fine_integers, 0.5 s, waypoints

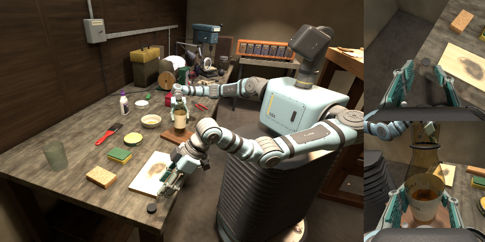R 399 -341 123, 32 88 -34, 94 -34 0, 62. L 638 39 128, 53 -15 -84, -28 -96 0, 50. Camera 801 452 614, -40 -77 -49, -90 44 3
39852,-34115,12259,-17579,-12294,-12246,6228,63789,3948,12755,29087,-4173,8672,4979

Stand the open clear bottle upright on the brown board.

39799,-34038,11882,-17573,-12294,-12232,5255,63777,3949,12758,29076,-4159,8654,4979
